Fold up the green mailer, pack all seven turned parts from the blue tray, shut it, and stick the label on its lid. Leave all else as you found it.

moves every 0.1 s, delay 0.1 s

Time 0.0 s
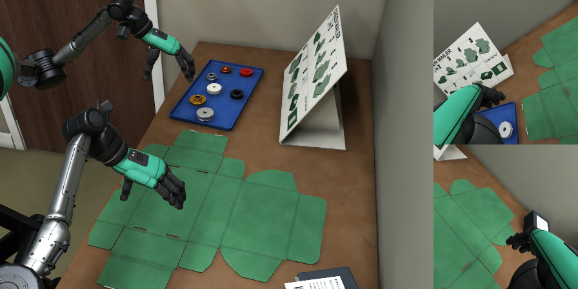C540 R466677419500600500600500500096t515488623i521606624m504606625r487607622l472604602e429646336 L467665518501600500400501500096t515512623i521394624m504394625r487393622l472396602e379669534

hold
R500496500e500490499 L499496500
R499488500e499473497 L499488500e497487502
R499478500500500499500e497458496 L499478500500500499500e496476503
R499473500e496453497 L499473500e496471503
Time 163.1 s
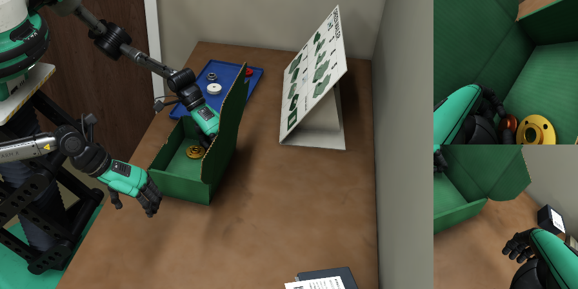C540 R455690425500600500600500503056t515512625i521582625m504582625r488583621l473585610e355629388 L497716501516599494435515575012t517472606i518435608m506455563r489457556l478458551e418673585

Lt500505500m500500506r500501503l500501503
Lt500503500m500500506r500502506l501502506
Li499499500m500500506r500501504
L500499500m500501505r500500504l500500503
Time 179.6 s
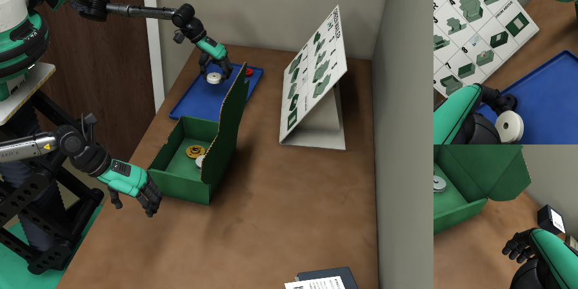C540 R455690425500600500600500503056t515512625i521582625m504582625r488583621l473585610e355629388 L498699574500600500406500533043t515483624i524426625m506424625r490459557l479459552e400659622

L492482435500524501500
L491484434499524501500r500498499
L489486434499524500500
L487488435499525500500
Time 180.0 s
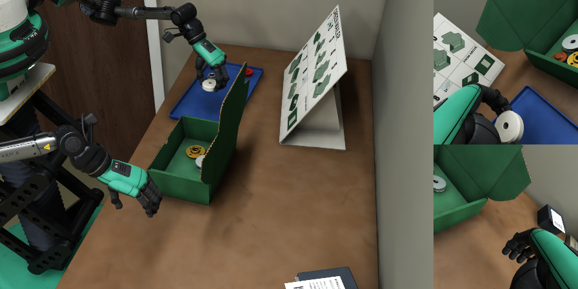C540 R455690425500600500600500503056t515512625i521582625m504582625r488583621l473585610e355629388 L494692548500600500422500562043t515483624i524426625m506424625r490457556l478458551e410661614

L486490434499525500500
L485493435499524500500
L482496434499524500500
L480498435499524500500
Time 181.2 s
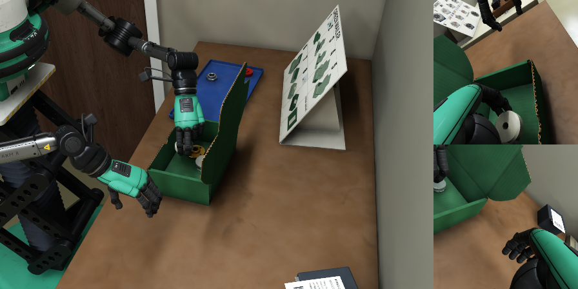C540 R455690425500600500600500503056t515512625i521582625m504582625r488583621l473585610e355629388 L477705489500600500487500599043t515483624i524426625m506424625r490457556l478458551e426668579

L500532501
L500522500
L500511500
L500504500
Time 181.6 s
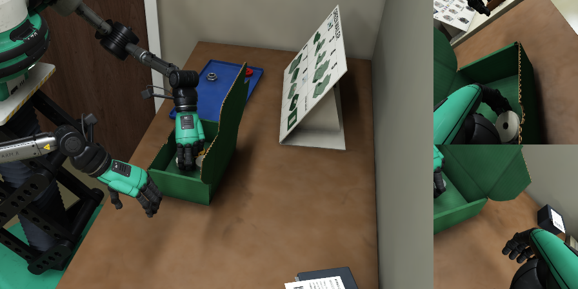C540 R455690425500600500600500503056t515512625i521582625m504582625r488583621l473585610e355629388 L477715489500600500487500599043t515483624i524426625m506424625r490457556l478458551e424670578

L500500500
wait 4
L500498500
hold
hold
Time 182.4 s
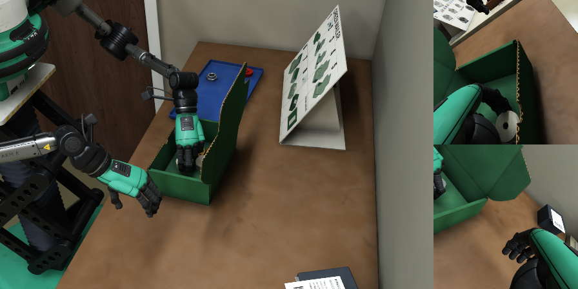C540 R455690425500600500600500503056t515512625i521582625m504582625r488583621l473585610e355629388 L477715489500600500486500599043t515483624i524426625m506424625r490457556l478458551e424670578

hold
Lt501489498i499506499m500505499
Lt500498500i500501500m500501500
Lt500501500i500499500m500499500
Lt500501500i500498500m500498500
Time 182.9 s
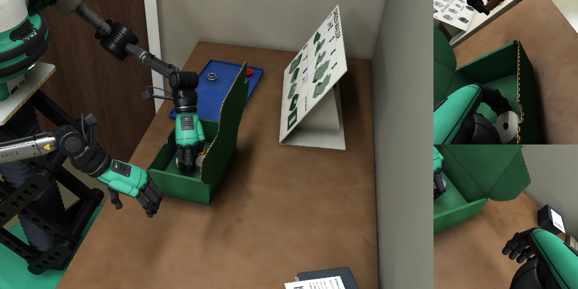C540 R455690425500600500600500503056t515512625i521582625m504582625r488583621l473585610e355629388 L478715489500600500486500599045t514484625i524425625m506423625r490457556l478458551e424670578

Lt500501500i500498500m500498500
Lt500502500i500497500m500498500
Lt500506500i500493500m500494500r500502502l500501502
Lm500495500r500501504l501502503
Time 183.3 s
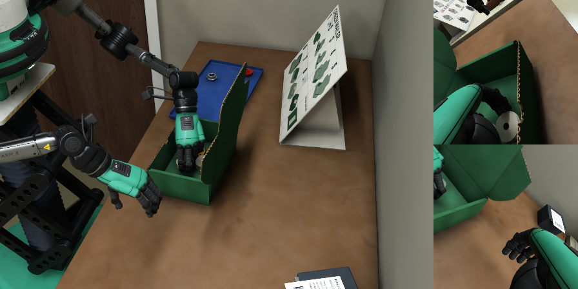C540 R455690425500600500600500503056t515512625i521582625m504582625r488583621l473585610e355629388 L478714489500600500486500599052t514487625i524420625m506420625r490457556l478458552e424670578

Lr500503504l501503504
Lr500501505l500501505
Lt501500500r500500504
L500497500r500500504l500500503
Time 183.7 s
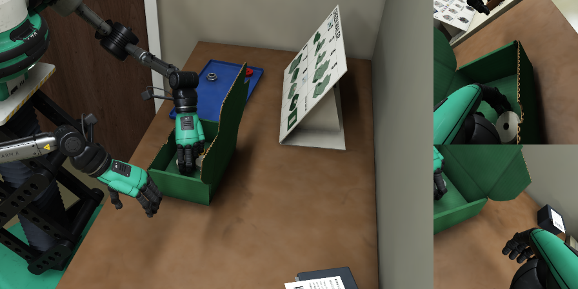C540 R455690425500600500600500503056t515512625i521582625m504582625r488583621l473585610e355629388 L478714489500600500486500599059t515491624i524417625m506416625r490459562l478461557e424670578

L500491500r500501503
L500477500r500500502l501500501
L500464501l501500501
L501456502500499500500r500500501l500500501
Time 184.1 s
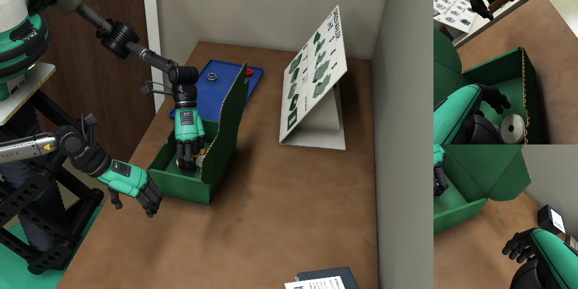C540 R455690425500600500600500503056t515512625i521582625m504582625r488583621l473585610e355629388 L477706489500600500486500599059t515490624i524417625m506416625r490460565l479461559e426668579

L504457507500497500500
L509463515500493500500
L515472526500488501500
L521482539500482501500
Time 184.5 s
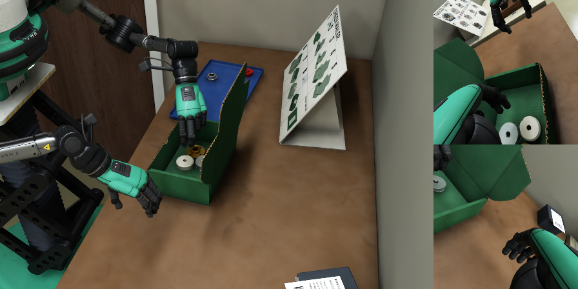C540 R455690425500600500600500503056t515512625i521582625m504582625r488583621l473585610e355629388 L481691495500600500477500597059t515490624i524417625m506416625r490460566l478461560e428665583

L525490549501477500500
L529496555501474500500
L531499559500473500500
L531501561500472500500
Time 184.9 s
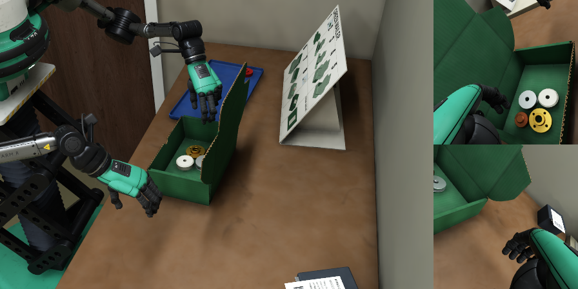C540 R455690425500600500600500503056t515512625i521582625m504582625r488583621l473585610e355629388 L492688517500600500444500583059t515490624i524417625m506416625r490460566l478461560e424664596

L529501561501472500500
L528502561501472500500
L526503562501472500500
L524505564501472500500
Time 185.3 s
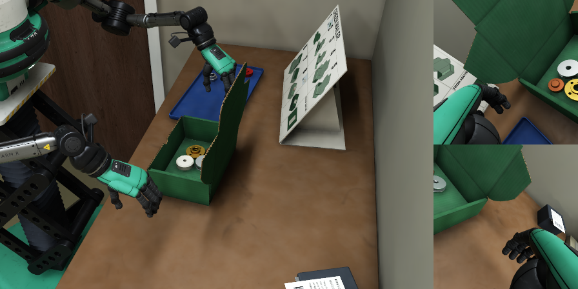C540 R455690425500600500600500503056t515512625i521582625m504582625r488583621l473585610e355629388 L504689542499600499416500555059t515490624i524417625m506416625r490460566l478461560e419662606

L523505564501472499500
L522505564501472499500
L521506564501472500500
L521506565501472500500
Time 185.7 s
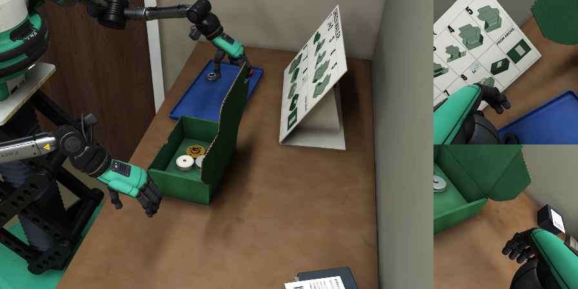C540 R455690425500600500600500503056t515512625i521582625m504582625r488583621l473585610e355629388 L513691569500600499402500518059t515490624i524417625m506416625r490460566l478461560e415660612

L521506564501472500500
L521506564501471500500
L521506564501471500500
L521505564501472499500
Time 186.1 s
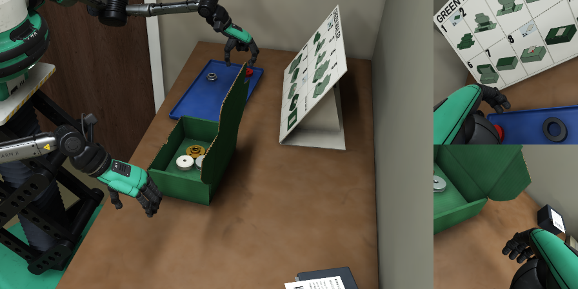C540 R455690425500600500600500503056t515512625i521582625m504582625r488583621l473585610e355629388 L522694595499600499403499477059t515490624i524417625m506416625r490460566l478461560e416658612

L518505555501476500500
L510503531501486500500
hold
L500500499
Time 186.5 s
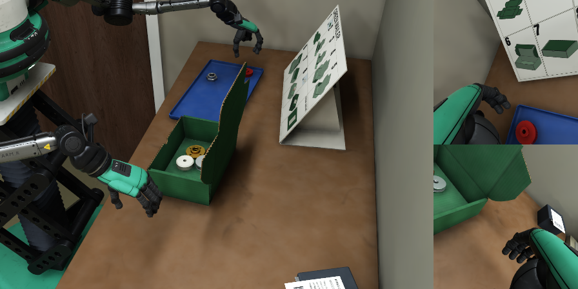C540 R455690426500600500600500503056t515512625i521582625m504582625r488583621l473585610e355629388 L526695610500600499410499456059t515490624i524417625m506416625r490460566l478461560e420657611

hold
L501507500500503500500t500502500i499498500m500498500
L503526503500510500500
L503541505500515500500
